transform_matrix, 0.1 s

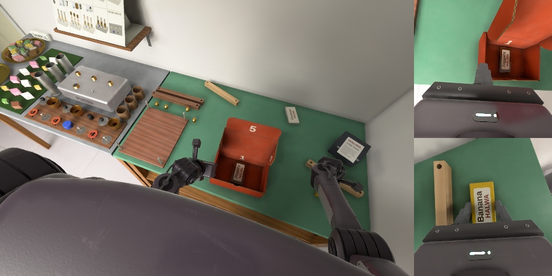R 488 -400 17, -13 -48 -87, -96 27 0, 55. L 393 122 130, 54 -16 -83, 3 -98 22, 0. Base. Camera 117 24 840, 47 18 -86, 36 -93 0
right matrix: -0.230 -0.964 -0.132 0.488 -0.837 0.265 -0.478 -0.400 0.496 0.001 -0.868 0.017; gripper: 0.055
left matrix: 0.841 0.032 0.540 0.393 0.143 -0.976 -0.165 0.122 0.522 0.216 -0.825 0.130; gripper: 0.000
base: 0.000 0.000 0.000

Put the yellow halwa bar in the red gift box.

right matrix: -0.229 -0.964 -0.132 0.488 -0.837 0.265 -0.478 -0.401 0.496 0.001 -0.868 0.018; gripper: 0.052
left matrix: 0.841 0.032 0.541 0.394 0.143 -0.976 -0.165 0.122 0.522 0.217 -0.825 0.130
